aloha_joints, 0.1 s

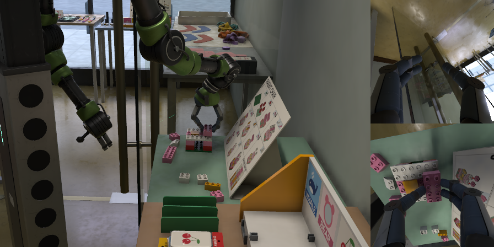R joints -13 20 55 29 -99 52, 512 -72 840, 4 -4 -100, 76 -64 6, 25, tips 0 -20 144, 12 22 146, -12 22 146. L joints -56 -14 54 -44 -100 1, 242 270 724, 43 46 -78, -19 89 42, 41, tips 0 29 145, 12 -28 147, -12 -28 147. Torso joints 785. Base. Camera -406 -1196 1436, 54 75 -37, 81 -58 2
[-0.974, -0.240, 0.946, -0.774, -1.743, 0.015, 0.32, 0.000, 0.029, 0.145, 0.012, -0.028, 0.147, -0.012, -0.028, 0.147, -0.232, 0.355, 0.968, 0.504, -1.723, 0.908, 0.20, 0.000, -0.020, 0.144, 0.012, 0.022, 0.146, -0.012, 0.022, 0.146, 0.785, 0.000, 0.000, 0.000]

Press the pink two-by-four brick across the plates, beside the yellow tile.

[-0.973, -0.239, 0.945, -0.775, -1.742, 0.015, 0.32, 0.000, 0.029, 0.146, 0.012, -0.029, 0.146, -0.012, -0.029, 0.146, -0.232, 0.363, 0.946, 0.503, -1.710, 0.901, 0.08, 0.000, 0.009, 0.130, 0.012, -0.006, 0.134, -0.012, -0.005, 0.134, 0.785, 0.000, 0.000, 0.000]
